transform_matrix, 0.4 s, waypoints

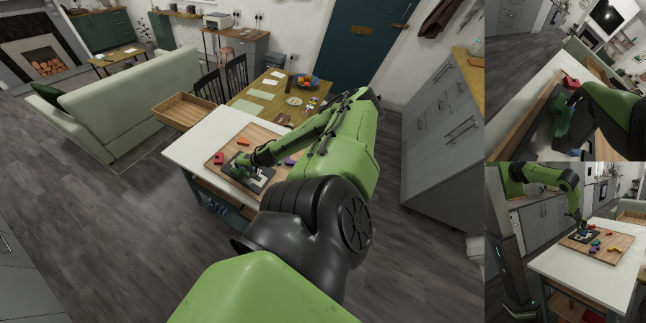R 355 -424 54, 2 -9 -100, 100 0 2, 44, tips 15 5 125, 15 85 125, 6 45 63, -10 42 56. Base. Head -53 52. Camera 95 -61 697, 37 -50 -78, -80 -60 0
matrix: 0.003 1.000 0.018 0.355 0.996 -0.002 -0.086 -0.424 -0.086 0.018 -0.996 0.054; gripper: 0.044; thumb: 0.015 0.005 0.125; index: 0.015 0.085 0.125; middle: 0.006 0.045 0.063; ring: -0.010 0.042 0.056
base: 0.000 0.000 0.000
head: -0.930 0.902

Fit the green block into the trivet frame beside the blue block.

matrix: 0.003 1.000 0.018 0.355 0.996 -0.001 -0.086 -0.424 -0.086 0.018 -0.996 0.046; gripper: 0.029; thumb: 0.016 0.020 0.123; index: 0.016 0.071 0.125; ring: -0.010 0.043 0.056
